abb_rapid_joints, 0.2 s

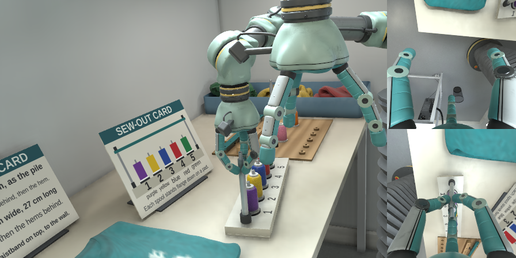R joints 100 1 -104 59 -105 101 -98, 588 15 161, 0 -1 -100, 54 -84 0, 9, tips 0 -11 146, 11 4 146, -12 9 146. L joints 116 42 -100 74 -120 129 -104, 554 320 321, 0 0 -100, 0 -100 0, 142, tips 0 82 147, 71 -41 147, -71 -41 147. Torso joints 321. Camera 753 822 506, -9 -95 -29, -99 12 -11
T_ROB_R: MoveAbsJ [100.2,1.5,-104.1,59.0,-105.4,101.0,-98.3], vmax, fine, tool0;
T_ROB_R: g_MoveTo 8.7;
T_ROB_R: Set_thumb [0.0,-10.8,145.7];
T_ROB_R: Set_index [10.8,3.7,145.8];
T_ROB_R: Set_middle [-11.6,9.3,145.6];
T_ROB_L: MoveAbsJ [116.2,41.7,-99.7,73.7,-120.0,129.1,-104.1], vmax, fine, tool0;
T_ROB_L: g_MoveTo 142.1;
T_ROB_L: Set_thumb [0.0,82.0,146.6];
T_ROB_L: Set_index [71.1,-41.0,146.5];
T_ROB_L: Set_middle [-71.1,-41.1,146.5];
Set_torso [321.2];

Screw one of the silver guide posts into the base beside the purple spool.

T_ROB_R: MoveAbsJ [98.9,1.8,-101.1,58.9,-109.1,103.4,-65.6], vmax, fine, tool0;
T_ROB_R: g_MoveTo 0.0;
T_ROB_R: Set_thumb [0.0,-2.5,141.3];
T_ROB_R: Set_index [-4.2,-1.2,137.8];
T_ROB_R: Set_middle [-1.5,-0.1,139.3];
T_ROB_L: MoveAbsJ [116.2,41.7,-99.6,73.8,-120.0,129.1,-104.0], vmax, fine, tool0;
